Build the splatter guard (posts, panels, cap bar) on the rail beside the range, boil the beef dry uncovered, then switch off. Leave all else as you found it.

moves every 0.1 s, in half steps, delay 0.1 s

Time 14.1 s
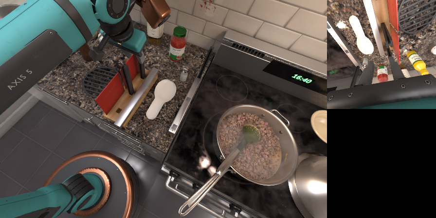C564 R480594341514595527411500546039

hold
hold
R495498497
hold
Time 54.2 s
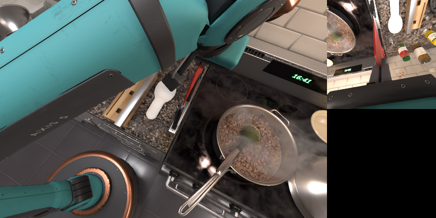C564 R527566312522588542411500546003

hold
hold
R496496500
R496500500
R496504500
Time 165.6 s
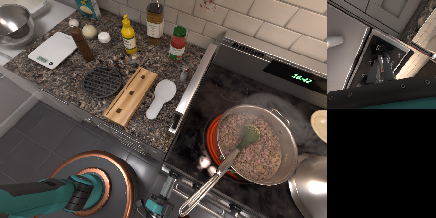C564 R518667251546500589441425530011

hold
hold
hold
hold
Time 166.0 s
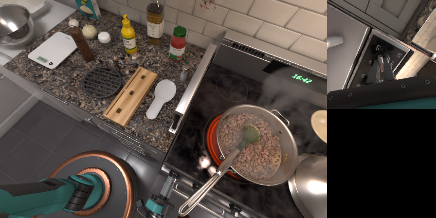C564 R518667251546500589441425530011

hold
hold
hold
hold
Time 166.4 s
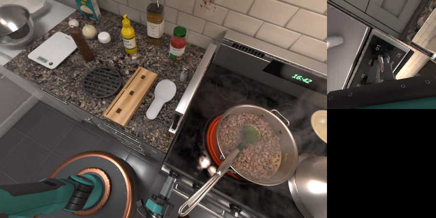C564 R518667251546500589441425530011

hold
hold
hold
hold
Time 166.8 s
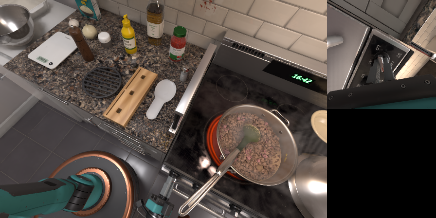C564 R518667251546500589441425530011

hold
hold
hold
hold
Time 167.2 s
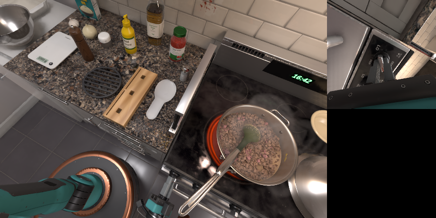C564 R518667251546500589441425530011

hold
hold
hold
hold
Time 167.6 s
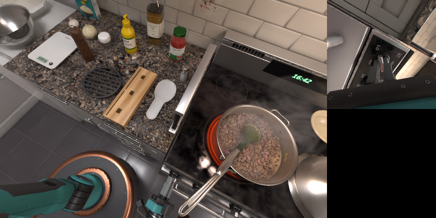C564 R518667251546500589441425530011

hold
hold
hold
hold
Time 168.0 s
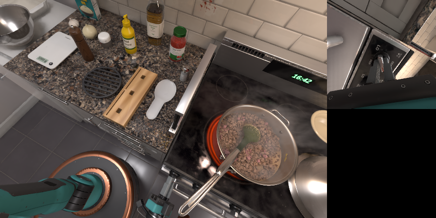C564 R518667251546500589441425530011

hold
hold
hold
hold
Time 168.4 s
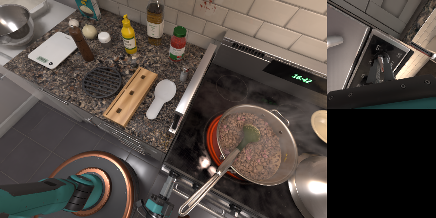C564 R518667251546500589441425530011

hold
hold
hold
hold
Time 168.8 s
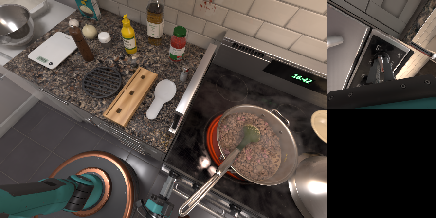C564 R518667251546500589441425530011

hold
hold
hold
hold
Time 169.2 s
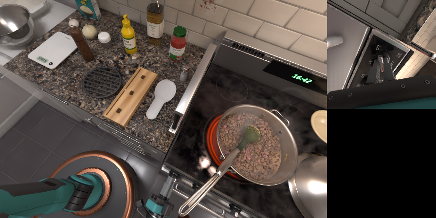C564 R518667251546500589441425530011

hold
hold
hold
hold
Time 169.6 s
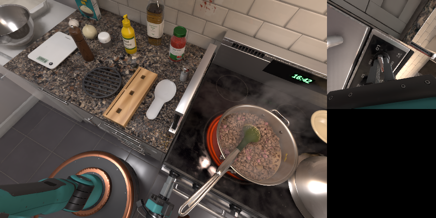C564 R518667251546500589441425530011

hold
hold
hold
hold
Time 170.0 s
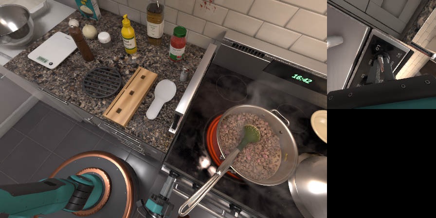C564 R518667251546500589441425530011

hold
hold
hold
hold
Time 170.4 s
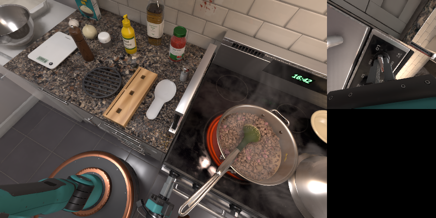C564 R518667251546500589441425530011

hold
hold
hold
hold
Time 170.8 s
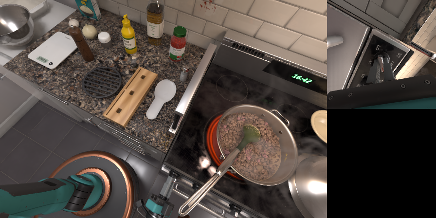C564 R518667251546500589441425530011

hold
hold
hold
hold
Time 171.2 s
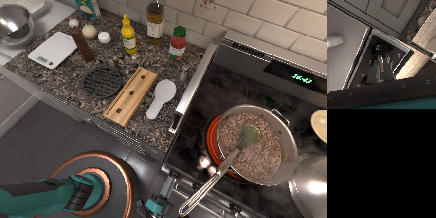C564 R518667251546500589441425530011

hold
hold
hold
hold
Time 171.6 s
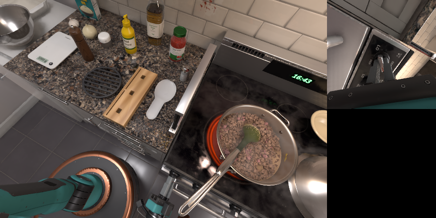C564 R518667251546500589441425530011

hold
hold
hold
hold
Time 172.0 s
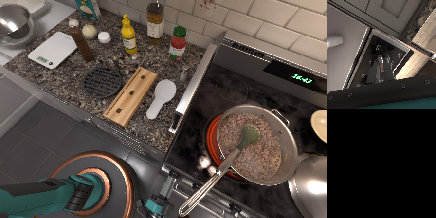C564 R518667251546500589441425530011

hold
hold
hold
hold
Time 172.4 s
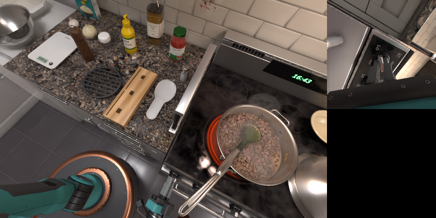C564 R518667251546500589441425530011

hold
hold
hold
hold
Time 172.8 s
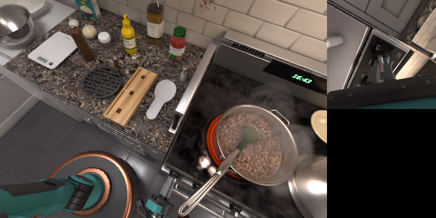C564 R518667251546500589441425530011

hold
hold
hold
hold
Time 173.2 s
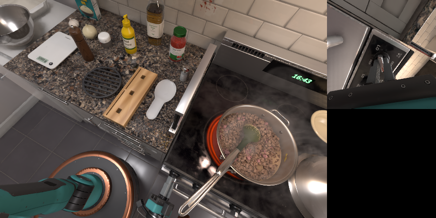C564 R518667251546500589441425530011

hold
hold
hold
hold
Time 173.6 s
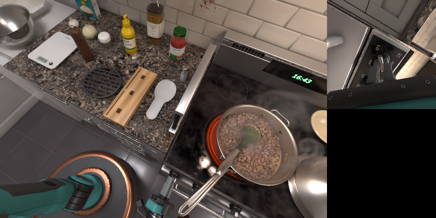C564 R518667251546500589441425530011

hold
hold
hold
hold
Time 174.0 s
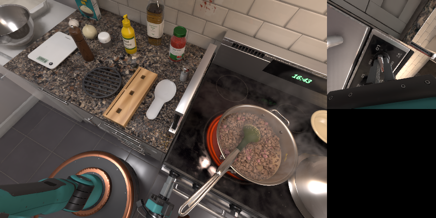C564 R518667251546500589441425530011

hold
hold
hold
hold
